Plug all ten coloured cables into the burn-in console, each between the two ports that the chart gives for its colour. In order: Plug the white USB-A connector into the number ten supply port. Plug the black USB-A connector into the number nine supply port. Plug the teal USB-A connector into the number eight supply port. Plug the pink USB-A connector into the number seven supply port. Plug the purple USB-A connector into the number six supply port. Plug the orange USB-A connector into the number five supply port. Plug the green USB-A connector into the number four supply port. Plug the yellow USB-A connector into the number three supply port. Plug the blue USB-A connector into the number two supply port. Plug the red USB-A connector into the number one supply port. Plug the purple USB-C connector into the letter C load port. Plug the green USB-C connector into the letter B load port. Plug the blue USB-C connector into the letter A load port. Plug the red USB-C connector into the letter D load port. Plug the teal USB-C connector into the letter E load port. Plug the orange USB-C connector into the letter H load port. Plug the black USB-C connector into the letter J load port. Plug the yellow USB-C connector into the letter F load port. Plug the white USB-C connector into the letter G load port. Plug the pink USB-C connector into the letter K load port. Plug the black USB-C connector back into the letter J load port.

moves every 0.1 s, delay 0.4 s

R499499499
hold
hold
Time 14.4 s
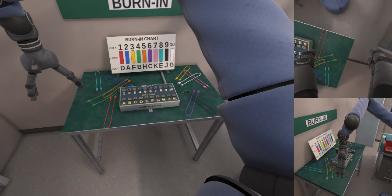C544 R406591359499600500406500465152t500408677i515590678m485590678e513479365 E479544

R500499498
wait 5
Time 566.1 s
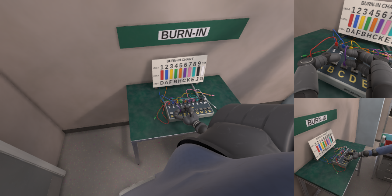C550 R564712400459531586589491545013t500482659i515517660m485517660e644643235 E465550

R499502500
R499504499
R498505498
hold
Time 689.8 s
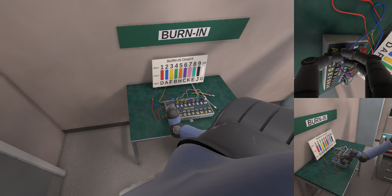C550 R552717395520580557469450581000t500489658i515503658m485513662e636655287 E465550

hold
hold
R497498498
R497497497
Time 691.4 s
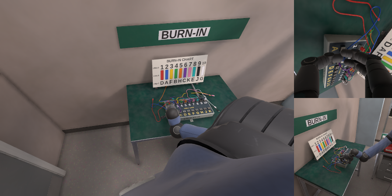C550 R551715393520579557469450581000t500489658i515503658m485514662e639650294 E465550

R500495494509502513500
R500495495510502513500t500505498m500491495
R500496495510501513500
R500496496509501515500e516482468
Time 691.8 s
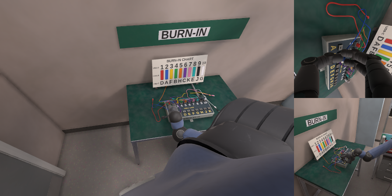C550 R551711391512574566482436575000t500489658i515503658m485514662e639654273 E465550

R500495496508501520500e513482457
R500495495508500526500e506484445
R501494493508500530500e508481452
R501494493507503536500e511479464
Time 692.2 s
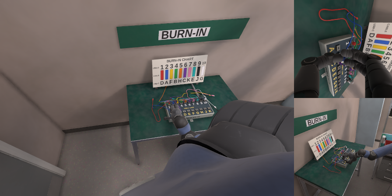C550 R551709390501566575498425566000t500489658i515503658m485514663e643650256 E465550

R500495495507507541500e503487468
R497497497507512542500e481505463
R495498499508517540500e462522463
R494502502510522538500e458529479
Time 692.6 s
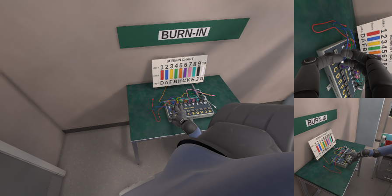C550 R550706389478553582533425558000t500489658i515503658m485514662e644644236 E465550

R495506506511525534500e457535496
R496510510512524527500e442542496
R496514513511521520500
R495514512507514511500e438534492
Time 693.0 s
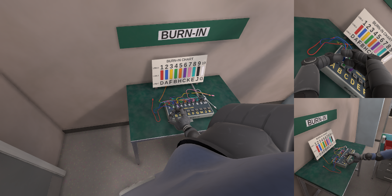C550 R549705389475528593582455536000t500489658i515503658m485514663e631651223 E465550

R496513509e465519498
R498509506m500490494
R499506503
hold
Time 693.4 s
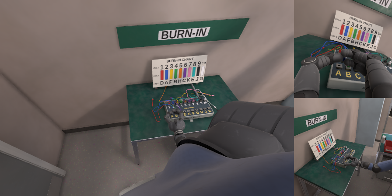C550 R549710394497510599598480505000t500489658i515503658m485514663e607667220 E465550

hold
hold
R499499500
hold
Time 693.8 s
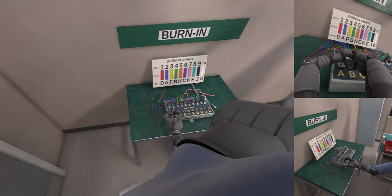C550 R549713396498509600598480504000t500489658i515503658m485514663e603669221 E465550

R500500501
R501500501
hold
hold
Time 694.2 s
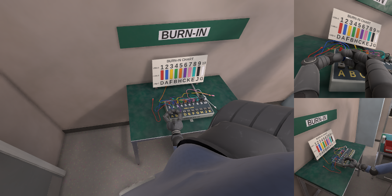C550 R549713396498509600598480504000t500489658i515503658m485514663e604669221 E465550

R499499500
hold
R498500499500502499500
R497502498502505497500
R496503498503508495500
R497503498503510495500
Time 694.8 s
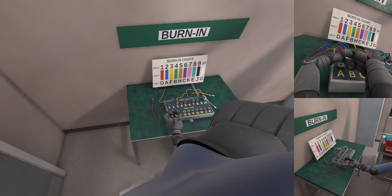C550 R549713397498509600598480504000t500489658i515503658m485514663e604669222 E465550

R497503499503509496500
R498502500
R500501501
R501500501
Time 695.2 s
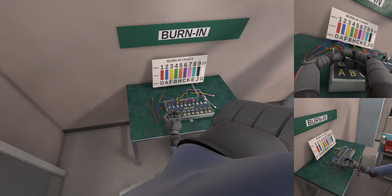C550 R549714396507507600597475495000t500489658i515503658m485514663e593674221 E465550

hold
R500499500
hold
R499500500
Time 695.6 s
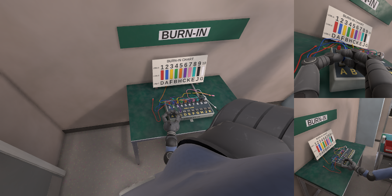C550 R549716396513504599596473489000t500489658i515503658m485514663e589676221 E465550

hold
hold
R500498499
hold
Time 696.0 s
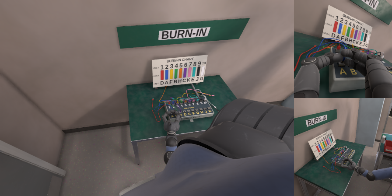C550 R549716397513504599596473489000t500489658i515503658m485514663e588676221 E465550

hold
hold
hold
hold
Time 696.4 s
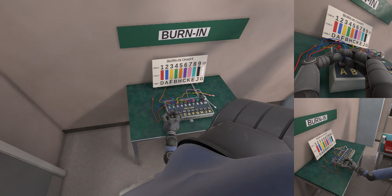C550 R549716397513504599596473489000t500489658i515503658m485514663e588676221 E465550

R499499499502501500500
R498500499504504499500
R497500499504503499500
R498500499504501500500
R499500499502500501500
R499500499501502502500
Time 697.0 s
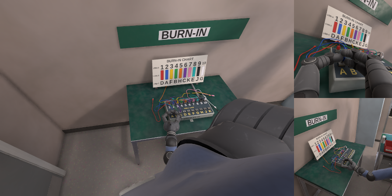C550 R549716397515501599595473486000t500489658i515503658m485514663e585677221 E465550

R499499499501502503500
R500499499501500504500
R501500499501498505500
R501501499502499505500
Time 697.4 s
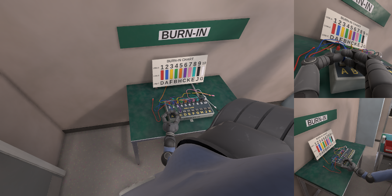C550 R548716396517498599595475483000t500489658i515503658m485514663e582678221 E465550

R500501499501500503500
hold
R500500499
hold
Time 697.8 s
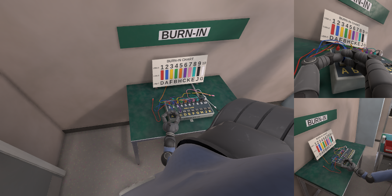C550 R549717396516498599597481484000t500489658i515503658m485514663e582678221 E465550

hold
hold
Rt500502499m500495497
Rt500499500i500501500m500501500
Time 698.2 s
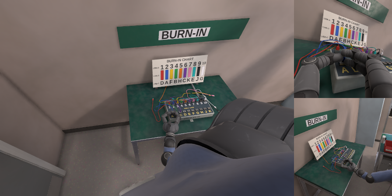C550 R549717396516498599597482484000t500489658i515503658m485514663e582678221 E465550

R499499500t500498500i500502500m500502500
Rt500497500i500503500m500503500
Rt500496500i500504500m500505500
Rt500494500i500511501m500507500
Rm500505499
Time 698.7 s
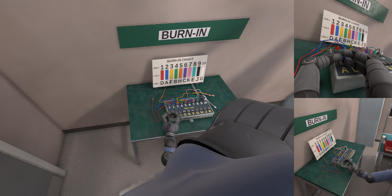C550 R549717396516498599597482484000t500488658i515504658m485514662e582678221 E465550

Ri500508501m500502498
Ri500504501m500497498
hold
hold
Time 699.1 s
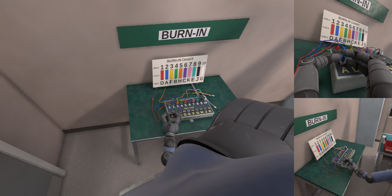C550 R549717396516498599597482484012t500483659i515513659m485520662e582678221 E465550

hold
hold
hold
R500498498
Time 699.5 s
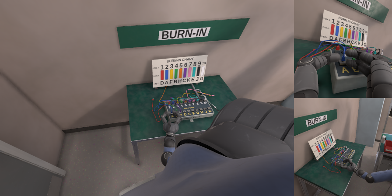C550 R549717396516498599597482484013t500481658i515516660m485518660e582678221 E465550

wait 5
R500496499
R501491499499499501500
R502486500490495504500
R502483501480490507500
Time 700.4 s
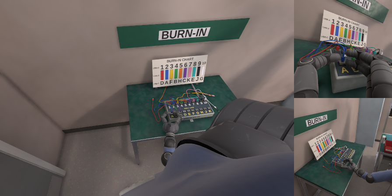C550 R549717396516498599597482484013t500481658i515516660m485518660e582678220 E465550

R500486502477489508500
R497492503481490507500
R494497504489494504500
R495499504e513498511
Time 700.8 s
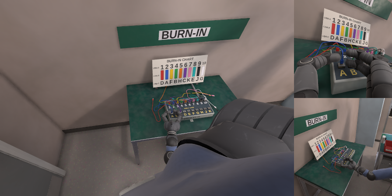C550 R550712396509513599599486493013t500481658i515516660m485518660e592673218 E465550

R496499503e506500508
R498499501e503500504
Re501500501
hold
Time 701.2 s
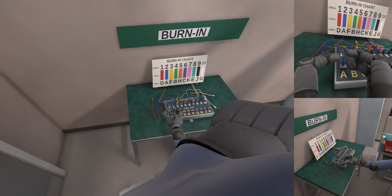C550 R548711398499531595600492503013t500481658i515516660m485518660e603670222 E465550

hold
R498499500
R496500500500499499500
hold
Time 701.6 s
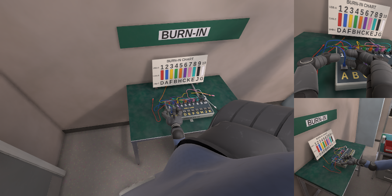C550 R548711398499531595600492503013t500481658i515516660m485518660e603670222 E465550

R499501499
R499501499
R499501499
R499501499
R500501498
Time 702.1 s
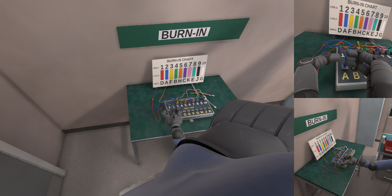C550 R547711398499531595600491504013t500481658i515516660m485518660e603670222 E465550

R500500498
R500500498
Rm500499500
hold
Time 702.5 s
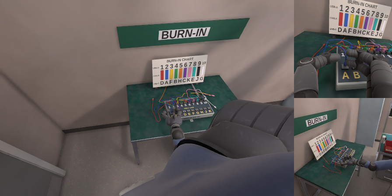C550 R547712398499531595600491504013t500481658i515516660m485518660e603670222 E465550

hold
hold
R499501499
hold
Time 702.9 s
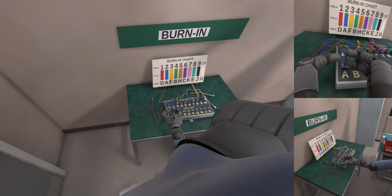C550 R547712398499531595600491504013t500481658i515516660m485517660e603670222 E465550

R499502500
R499503500
hold
R499504499m500499501
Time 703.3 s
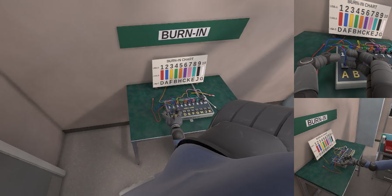C550 R547712398499530595600491504013t500481658i515516660m485517660e603670222 E465550

hold
R499505499499501501500
hold
Rm500500501
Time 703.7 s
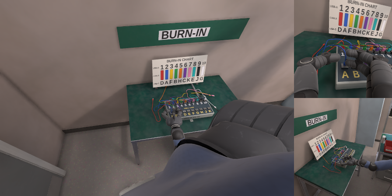C550 R547713398499530595600491504013t500481658i515516660m485517660e603670223 E465550

hold
hold
R500505500
hold
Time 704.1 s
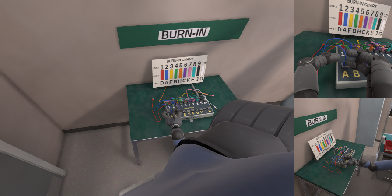C550 R547713398499531595600492503013t500481658i515516660m485517660e603670223 E465550

R500505500m500501502
R500505500500499500500
R500506500
hold
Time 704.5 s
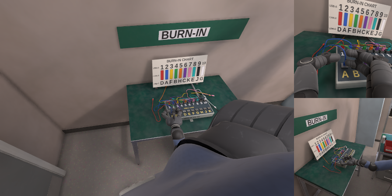C550 R547713398499531595600492503013t500481658i515516660m485516659e603670223 E465550

hold
R499506500m500502502
hold
hold
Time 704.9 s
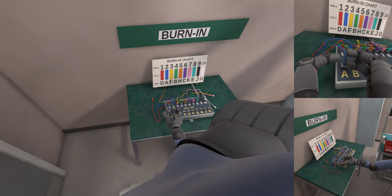C550 R548713398499531595600492504013t500481658i515516660m485516660e604670223 E465550

R499502500
R500497500
R501494499m500502502
R500491498
Rm500500499
R499496498
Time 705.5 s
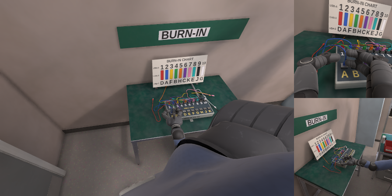C550 R548713398499531595600492504013t500481658i515516660m485517660e604670223 E465550

Rm500499498
R500499500500501500500m500499499
hold
hold
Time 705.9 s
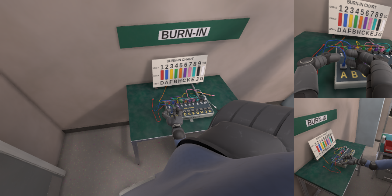C550 R548711397498531595600492504013t500481658i515516660m485518661e604669221 E465550

R499495496t500499500i500502500m500501500
R499489491
R499480483500499498500
R499470478500497496500m500501500e517484485
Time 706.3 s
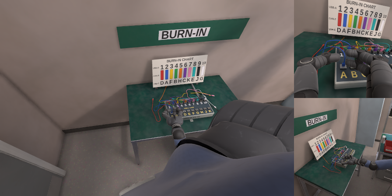C550 R548711397499531595600492504013t500481658i515516660m485517660e604669221 E465550

R498461478501494491500e527480489
R494455486501490485500e531481498
R486457506501485477500
R479462527502481470500
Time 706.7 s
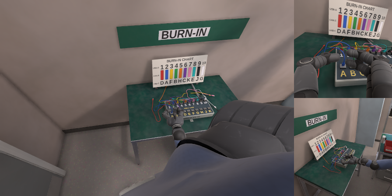C550 R548705392499532595599490505015t500480659i515518660m485518660e607665215 E465550

R475471539503479464500
R475479540502479461500
R475487538501480459500e524500574
R477491536500482458500e514502573
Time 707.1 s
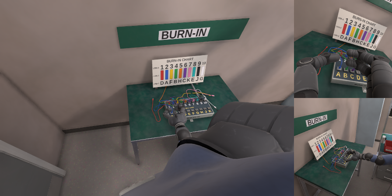C550 R544687391491532594591464521016t500481658i515518660m485518660e619661225 E465550

R479494532498485459500e502507568
R480496528496487461500e491510564
R483498525494490466500e485510560
R485499521493492471500e483507557
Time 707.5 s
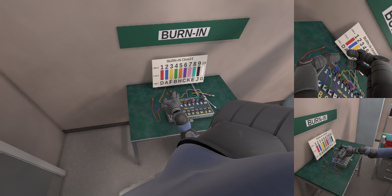C550 R534680407483538591546421541016t500481658i515518660m485519660e627663253 E465550

R486500519492493473500e484503560
R488502517491493475500e486498565
R489505514489494478500e492489569
R489507512488494480500e500477575
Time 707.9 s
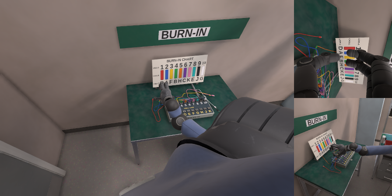C550 R527679419491550586491414550016t500481658i515518660m485519660e621667278 E465550

R488507512488494481500e505465580
R490509513487493481500
R491511512483491481500
R488515509480489482500
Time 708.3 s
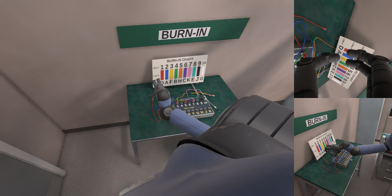C550 R522682426502563578458430558016t500480658i515518660m485519660e619661309 E465550

R489516507480489484500
R492516507481488488500
R495517507482488492500
R496519506482488494500
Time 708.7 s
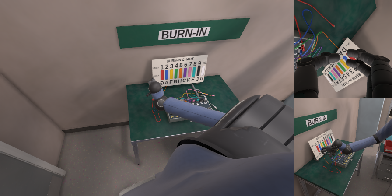C550 R519688432514576564434459563016t500480658i515518660m485519660e612657325 E465550

R497518507483487494500
R497521506483484497500
R498522505484483499500
R498524504484482500500
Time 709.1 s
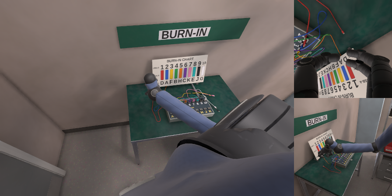C550 R517696435518588543419488557016t500480658i515518660m485519660e589672320 E465550

R499527505484480502500
R499534504485477505500
R499538503487476507500
R499536501491481506500
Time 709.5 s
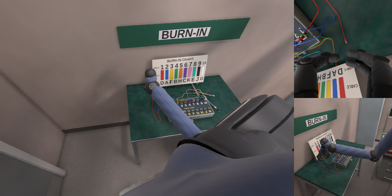C550 R516706437513597523407504537016t500480658i515518660m485519660e565680315 E465550

R499531500496488504500
R501521500499494501500
R501510500
R500503500
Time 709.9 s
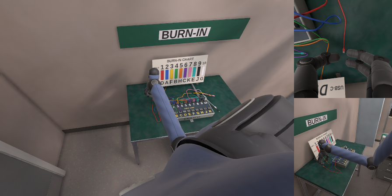C550 R516722439499600502400499503016t500480658i515518660m485519660e541683312 E465550

R500500499
hold
hold
hold
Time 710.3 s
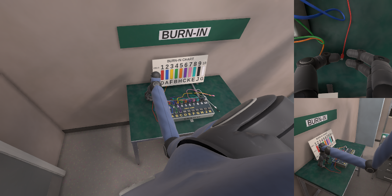C550 R516731439497600499400497495016t500480658i515518660m485519660e538683311 E465550

hold
hold
R500497498
hold
R500498499
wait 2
